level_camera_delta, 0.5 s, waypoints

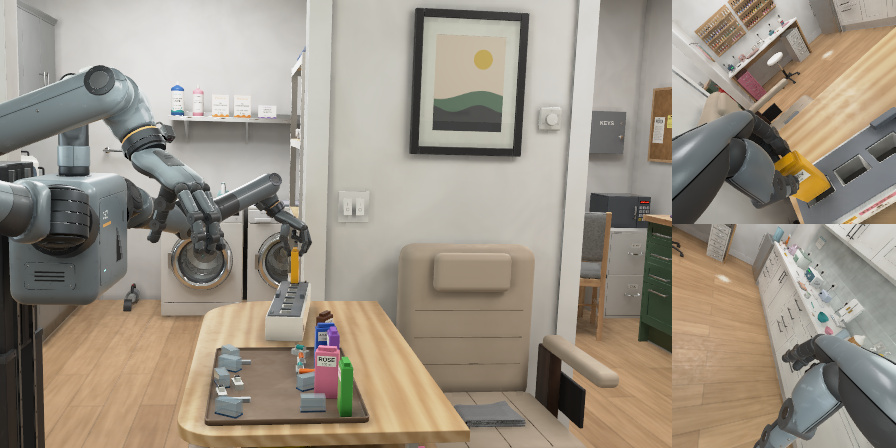R -222 164 1044, 0 100 1, 86 0 -51, 96, tips 17 -13 122, 29 106 123, 6 107 125, -18 107 121. L -119 383 2238, 5 100 -3, -100 5 2, 18, tips 17 -29 123, 25 -64 125, 6 -64 124, -14 -43 56. Base. Camera 1424, 0 13 99, 100 -3 0

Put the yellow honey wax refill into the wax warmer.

R500500500t500500500 L499540501500500500485t504475491i499514495m500511495r500500500 B500500500
